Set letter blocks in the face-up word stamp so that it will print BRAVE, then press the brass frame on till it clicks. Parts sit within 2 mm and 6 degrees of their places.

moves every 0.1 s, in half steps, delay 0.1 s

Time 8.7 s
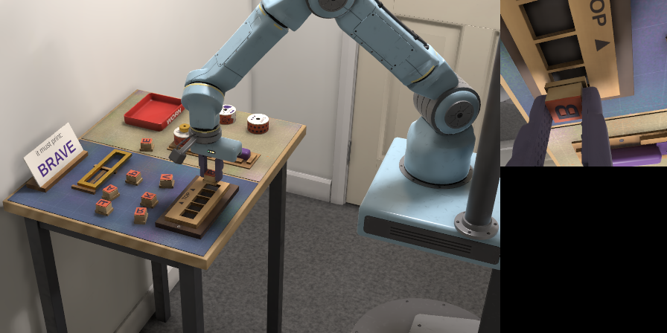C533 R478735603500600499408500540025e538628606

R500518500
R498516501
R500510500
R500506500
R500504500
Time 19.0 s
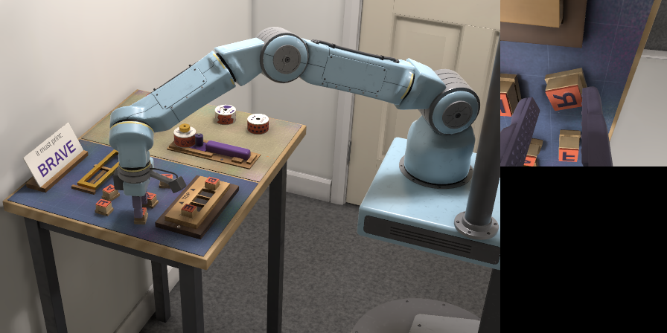C533 R444742575500600500492500400038e516663604

R500512500502500499478
R500508500
R500506500
hold
hold
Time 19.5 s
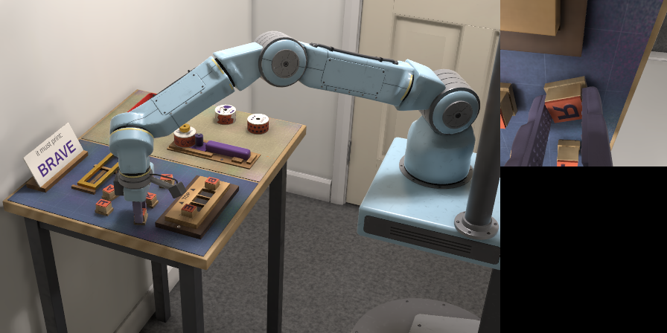C533 R444744575501600500492500400025e515665603

hold
hold
R508482506500514500500
R519462513500532500500
R534444524501556502500
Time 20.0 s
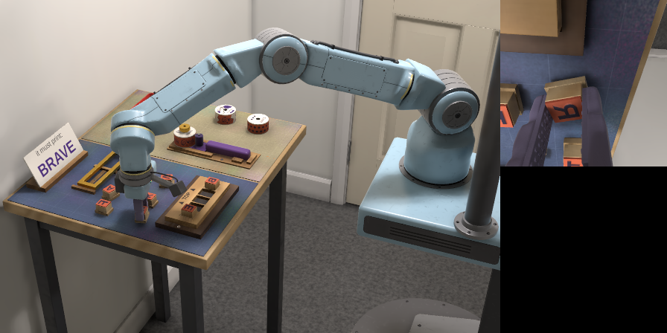C533 R446741576500600500484500401025e516663604

R543446529500576500500
R549462532498584501500
R550486533499586498500
R550498533499586498500
R550500533500588500500e531456502
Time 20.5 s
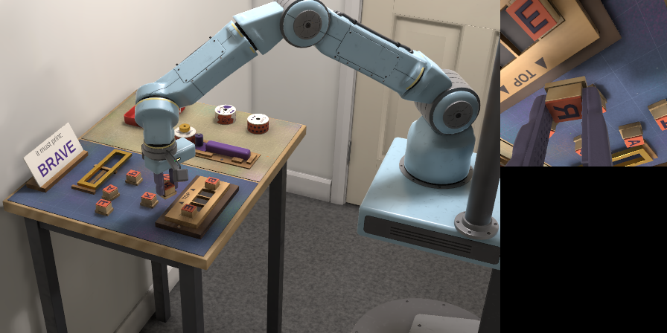C533 R458732584500600500423500436025e525644606

R550498533500588500500
R549500535499586498500
R549500535499586498500
R546500532500582500500
R537500524500564500500
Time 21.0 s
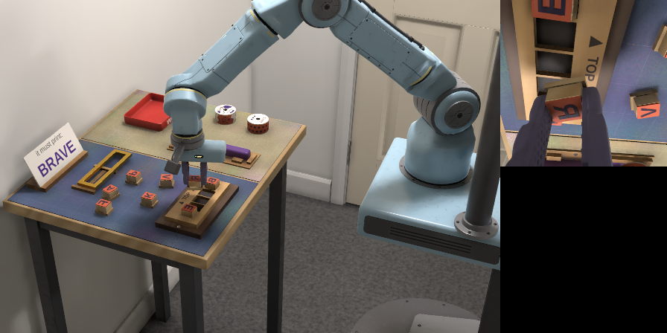C533 R471732593500600500401500513025e534633605

R524498516500542500500
R514500509500522500500
R505500503500508500500
hold
hold
